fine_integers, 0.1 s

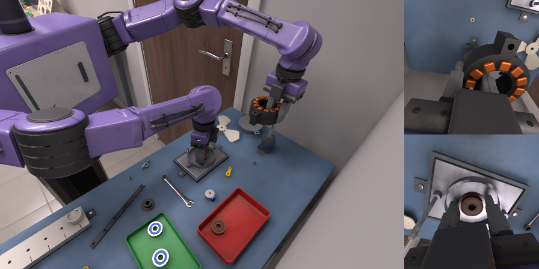R 464 133 31, -1 -1 -100, 13 -99 1, 44. L 648 254 170, -1 0 -100, -93 37 1, 28. Base. Camera 646 -289 544, -29 67 -68, 91 41 1
46442,13310,3053,31276,2103,-109,4367,64814,25412,17033,17572,-25961,-82,2795,0,0,0

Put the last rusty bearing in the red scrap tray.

46273,13257,2951,31310,2102,-51,4367,64539,25321,17623,17547,-25917,-258,0,3,0,-2
